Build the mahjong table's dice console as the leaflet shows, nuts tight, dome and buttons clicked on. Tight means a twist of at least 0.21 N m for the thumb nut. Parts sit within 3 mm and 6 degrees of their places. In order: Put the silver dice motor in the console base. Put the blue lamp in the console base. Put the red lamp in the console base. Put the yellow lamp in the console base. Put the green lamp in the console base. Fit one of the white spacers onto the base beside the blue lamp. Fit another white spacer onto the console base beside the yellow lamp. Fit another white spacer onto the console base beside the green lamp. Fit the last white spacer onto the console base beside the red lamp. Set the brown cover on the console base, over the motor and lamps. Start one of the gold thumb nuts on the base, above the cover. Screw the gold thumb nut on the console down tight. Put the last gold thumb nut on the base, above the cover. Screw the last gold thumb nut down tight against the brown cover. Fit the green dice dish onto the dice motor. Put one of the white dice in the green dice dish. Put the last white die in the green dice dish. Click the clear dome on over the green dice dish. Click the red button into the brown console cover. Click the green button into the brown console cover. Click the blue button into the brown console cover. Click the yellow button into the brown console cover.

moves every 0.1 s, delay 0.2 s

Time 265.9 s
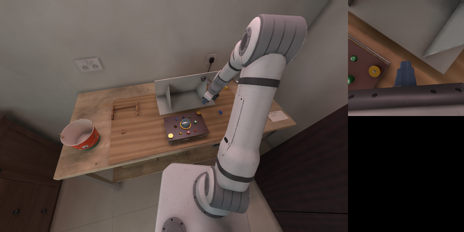C554 R550663389479597516561500579000e551536319 E505554

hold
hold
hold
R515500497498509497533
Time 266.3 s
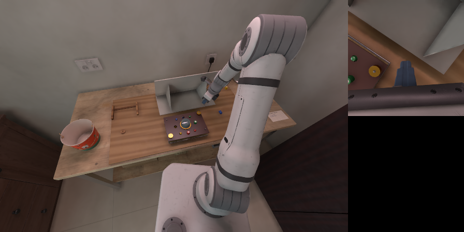C554 R550663389479597516561500579000e551536319 E505554

R531502495495518495500
R540505494491526493500
R543510493489532492500
R545515491489530493500
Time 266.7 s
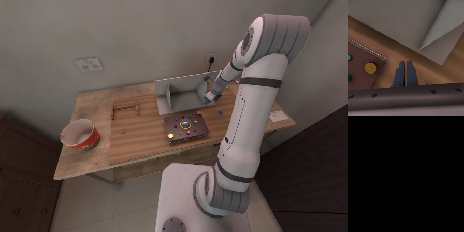C554 R557663388485598515571500570007e553536319 E505554

R545517490491525495500
R536516491494517497500
R524513493497508498500
R512507496499503499500
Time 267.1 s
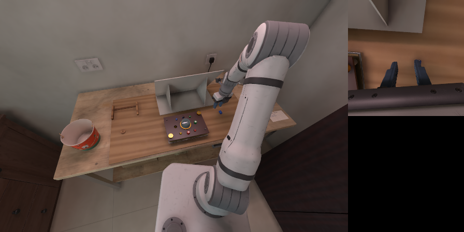C554 R574668385497600504592501538033e559541323 E505554

hold
hold
hold
hold
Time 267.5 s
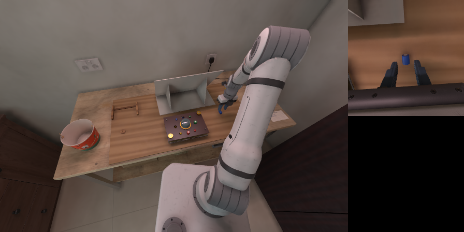C554 R582673382500600500596500527033e562543325 E505554

R500510500
R500519500500501500500
R500522500
R500518500
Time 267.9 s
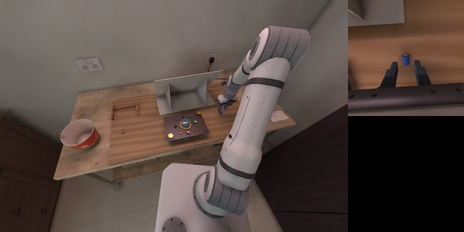C554 R582674383500600500596500527033e563544326 E505554

R500510499
hold
hold
R500500500500500500467
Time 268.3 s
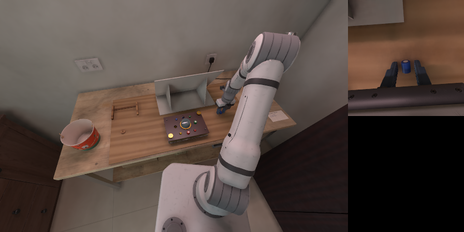C554 R582682382500600500597500526033e564548329 E505554

R500500500
hold
hold
hold
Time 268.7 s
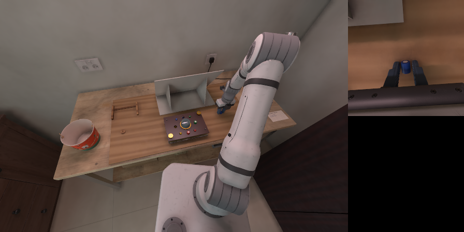C554 R582682382500600500597500526025e564548329 E505554

hold
R500499500500501500500
R501497499500505500500
R503495498500509500500
R504495498500514500500
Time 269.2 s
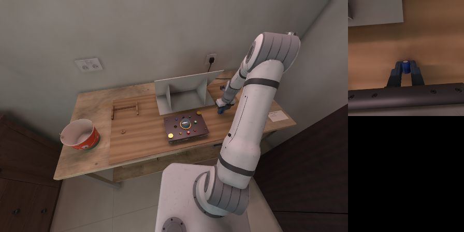C554 R582682382500600500597500524017e564548329 E505554

R504496498500517500500
R504497498500517500500
R504499498500517500500
R504500498500518500500
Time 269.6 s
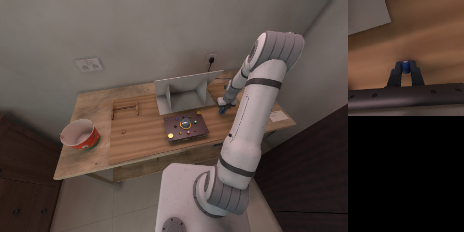C554 R584680381500600500600500503017e564547328 E505554

R504501497500518500500
R504502497500517500500
R504503498500517500500
R504504499500514500500
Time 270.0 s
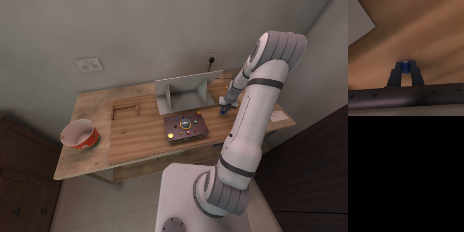C554 R586680380500600500597500476017e565547327 E505554

R503504499500509500500
R501503499500504500500
hold
hold
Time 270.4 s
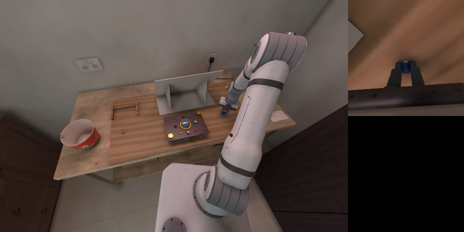C554 R587682380500600500591500459017e567548328 E505554

R500500500500500500512
hold
hold
hold
R500499500499500501500
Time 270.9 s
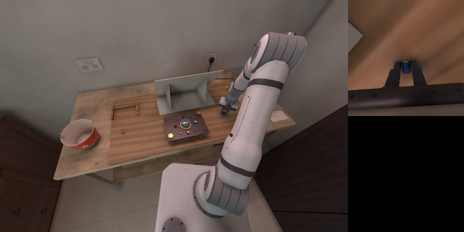C554 R587682380500600500591500459026e567548328 E505554

R500499500493500503500
R500499499486500506500
R499500499479500509500
R499498499475500511500
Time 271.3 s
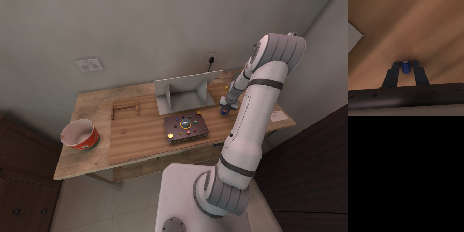C554 R587682380498600496591500459029e567549329 E505554

R500498500474500512500
R500498499473500512500
R500498498473500512500
R499498498475500512500
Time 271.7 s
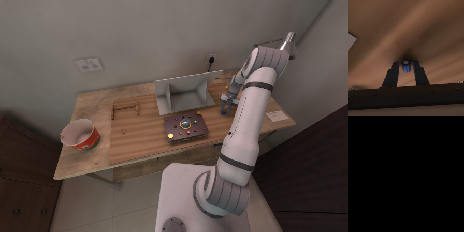C554 R587681380483591462591500459029e572563339 E505554

R499498499480500510500
R500499499485500507500
R500499499492500503500
R500500499
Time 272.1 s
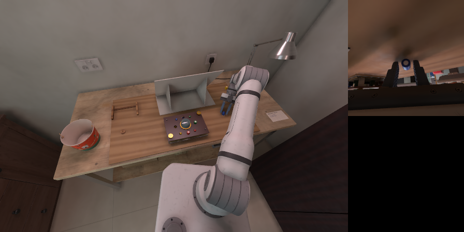C554 R587680379470568433591500459029e576586348 E505554

hold
hold
R500500500500500500471
hold
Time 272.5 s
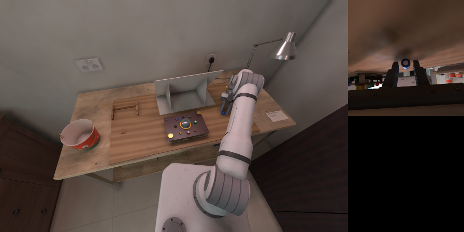C554 R587680379468562429591500459029e576591350 E505554

hold
hold
R500499500
R500492500
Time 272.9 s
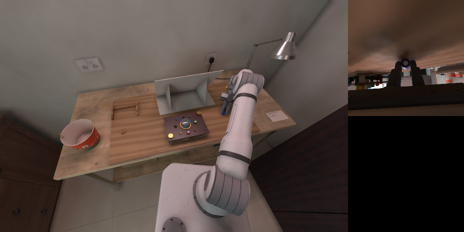C554 R587680379468562429591500459017e576591350 E505554

R502485499502498499500
R509484498510492497500
R515486499518485494500
R518488499524479493500
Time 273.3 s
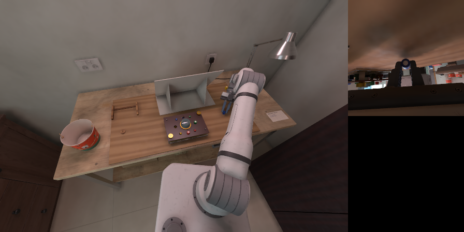C554 R587677379469563429592500460016e576588349 E505554

R518491500528476494500
R518492502530476496500
R517493503530476499500
R516495503530476502500
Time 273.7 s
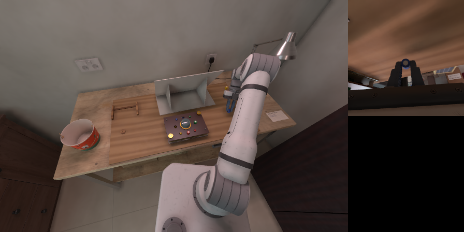C554 R594672379493586449599501488016e571565340 E505554

R515497503529476505500
R513499503526478507500
R511500504524480508500
R510501504522481509500
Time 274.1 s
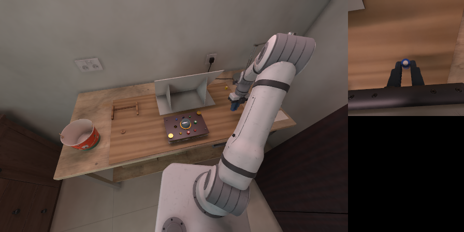C554 R601670380501600491597501525016e571547325 E505554

R510503503520481510500
R510504503519481511500
R510507504520480514500
R511511504521478517500
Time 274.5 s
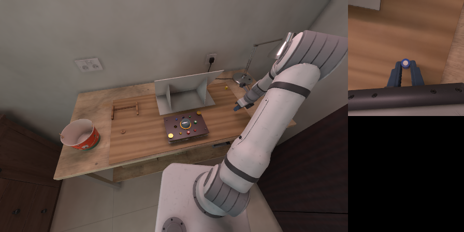C554 R606671381486597522586501551016e579544317 E505554

R509516503517482515500
R504520502510489509500
R500516501504495504500
R500509500
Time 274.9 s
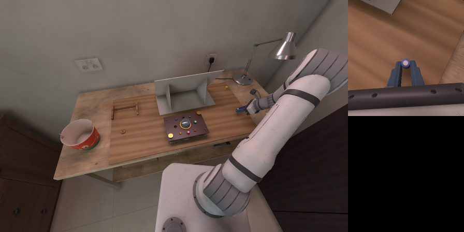C554 R610675382460583538569501572016e595555317 E505554

R500504499
hold
hold
hold
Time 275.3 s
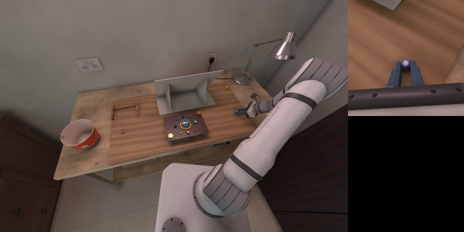C554 R610681382452578540564500577016e599560319 E505554

R500500500500500500515
hold
hold
hold
R499500500498501498500
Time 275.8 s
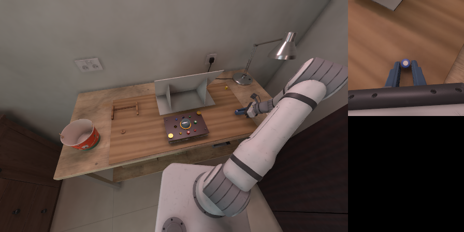C554 R610681382452578540564500577026e599560319 E505554

R499499500494505493500
R499499500488509487500
R499500499483512483500
R500500500480513482500
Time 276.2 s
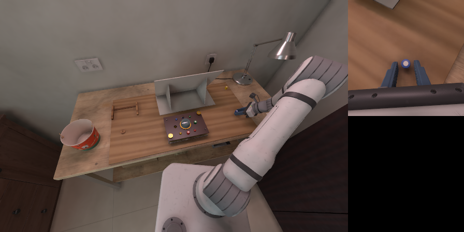C554 R610681382457582538567500575031e596558319 E505554

R500499501480513483500
R500498501480513485500
R500499500483512488500
R501500500487509491500
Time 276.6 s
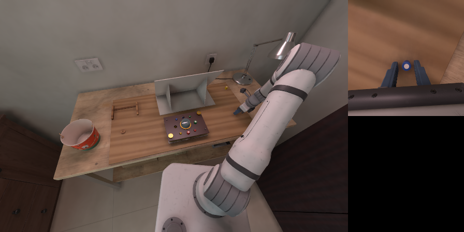C554 R610681382485597518579501561031e584552323 E505554

R501500499493505495500
hold
hold
hold
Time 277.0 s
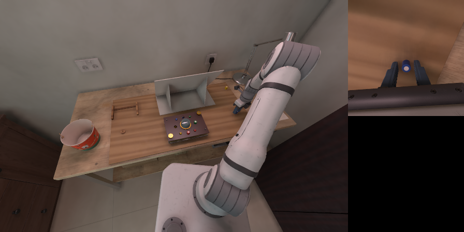C554 R610680383500600501586500550031e579553327 E505554

R500500500500500500468
hold
hold
hold
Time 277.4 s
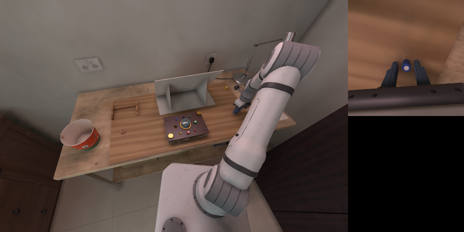C554 R610680383500600500587500550029e578553327 E505554

hold
hold
R500499500
R497495499
R492490498
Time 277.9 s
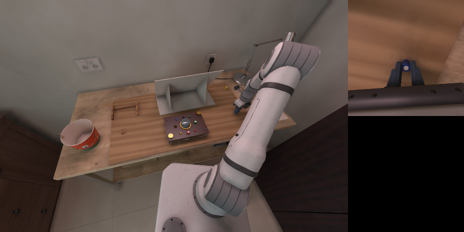C554 R610680383500600500587500550016e578553327 E505554

R479486496
R465484494500501500500
R456482492
R454481491499502500500
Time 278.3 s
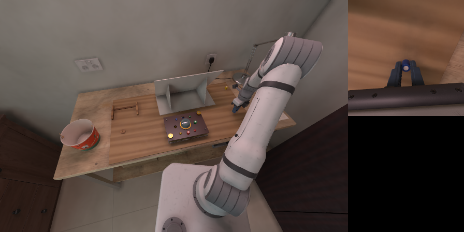C554 R603676381500600500587500550016e575549326 E505554

R454480491499502501500
R454480491500502501500
R454480491500502501500
R453481491500502501500
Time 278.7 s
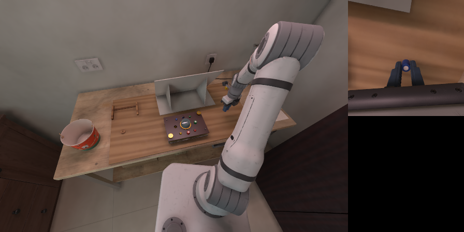C554 R584667378500600500588500547016e563540320 E505554

R453484491500502500500
R452487491499502500500
R451491491
R451496492500501501500
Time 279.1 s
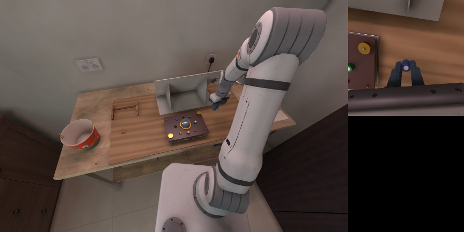C554 R563660374501600500590499545016e552532313 E505554

R451502492500502501500
R451506492
R451509492
R452511492500501501500
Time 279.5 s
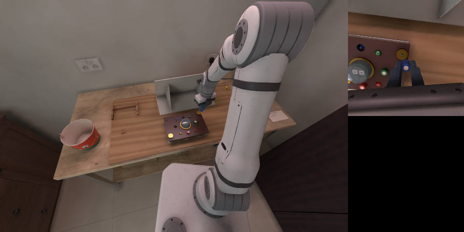C554 R541659370500600500591500542016e542529310 E505554

R455512492
R460512494
R472509496
R485507497
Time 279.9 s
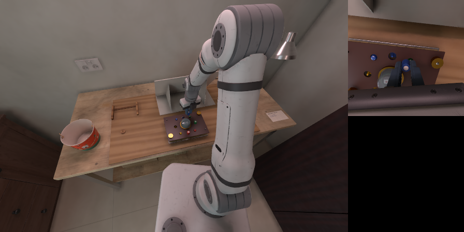C554 R523663367500600500591500542016e532530311 E505554

R494505499
R499504500
R500502500
hold
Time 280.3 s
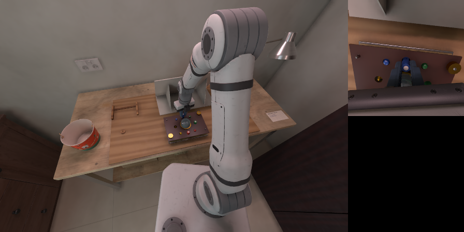C554 R515667366500600500591500542016e528532313 E505554

hold
R500502500
R501503500
R501505500
R500506500
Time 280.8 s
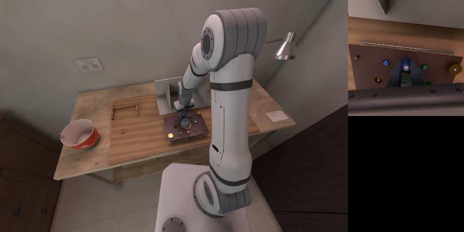C554 R515667366500600500591500542016e528532313 E505554

R500507500
R500507500
R500507500
R500507500
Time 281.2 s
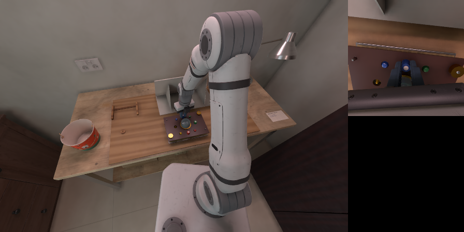C554 R515670366500600500591500542016e527534315 E505554

R500510500
R500512500
hold
hold
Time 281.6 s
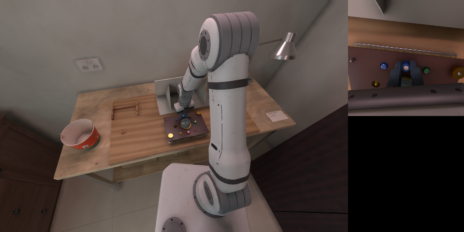C554 R515671366500600500591500542016e527534317 E505554

R500505500
R500499500
R500498500
hold
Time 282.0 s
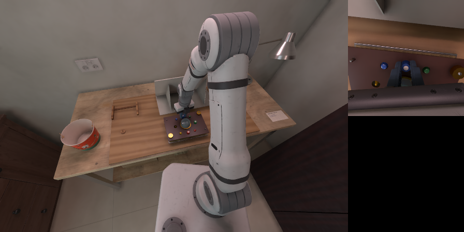C554 R515671366500600500591500542016e527534316 E505554

hold
R500498500500500500517
hold
hold
hold
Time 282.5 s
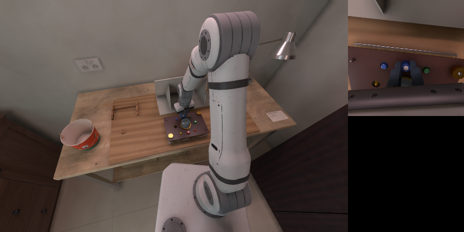C554 R515671366500600500591500542016e527534316 E505554

hold
hold
R501494501
R504483502
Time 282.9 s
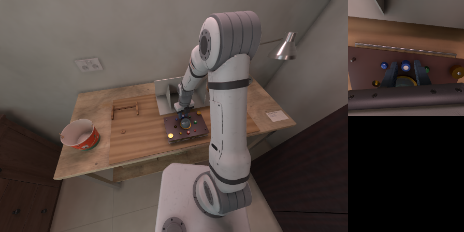C554 R515670366500600500591500542033e527534315 E505554

R513476509501501500500
R527476520502501500500
R538481528502501501500
R544488530502501501500
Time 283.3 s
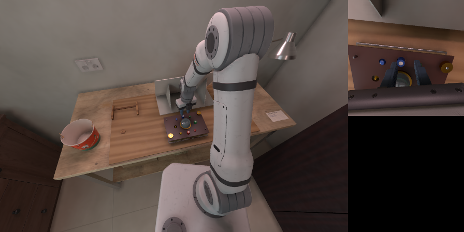C554 R519663369500600501591500541033e529531312 E505554

R546494529502501501500
R546498528503501501500
R547502528503501501500
R547506527504501501500
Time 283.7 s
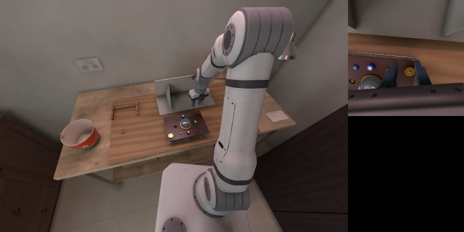C554 R538658382498600504592501540033e539532314 E505554

R547509526504502501500
R547510526504502501500
R546512527504502501500
R545513528504501501500
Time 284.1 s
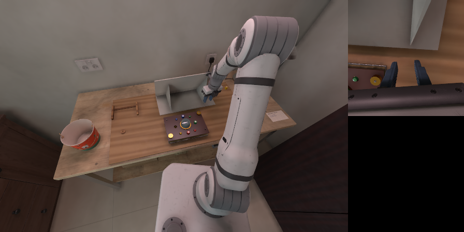C554 R559661393495599509593501538033e549537321 E505554

R544513529504501501500
R543511532504502501500
R541510535505502501500
R538508538504502501500
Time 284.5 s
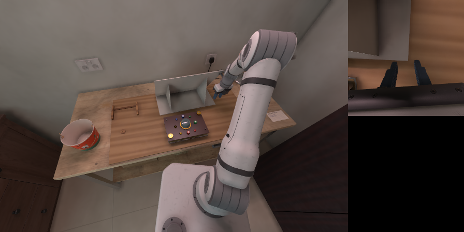C554 R579667406493599514593501536033e560546329 E505554

R535506541504502500500
R532503544504501500500
R530501545503501501500
R528500547503501501500
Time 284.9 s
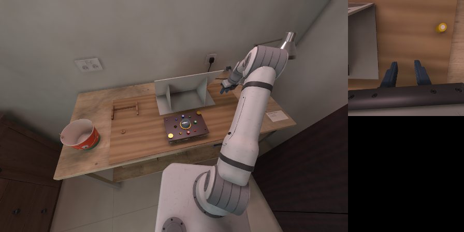C554 R593670421493598519594500533033e570560337 E505554

R523499542503501500500
R517498533
R510498521
hold
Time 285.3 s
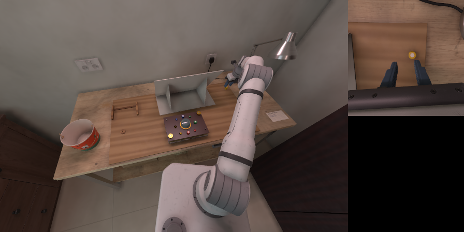C554 R606670442492597523595500532033e576580346 E505554

R500499502501500500500
hold
hold
R500510500
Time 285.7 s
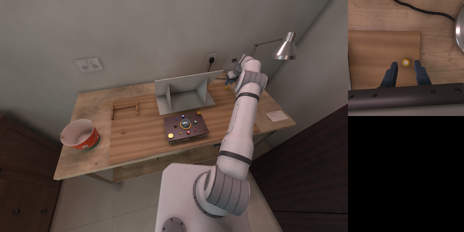C554 R608670446492597524595500532033e578589349 E505554

R499519499
R499521499
R500517500
R500509500
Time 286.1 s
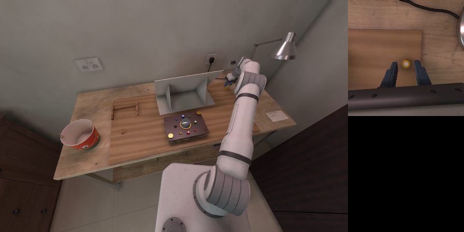C554 R608675445492597524595500532033e578590349 E505554

R500503500
hold
hold
R500500500500500500467
hold
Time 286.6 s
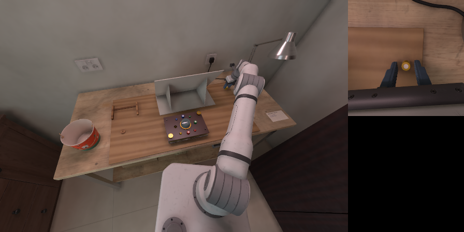C554 R608679445492597524595500532033e578593350 E505554

hold
hold
hold
hold
R499497498
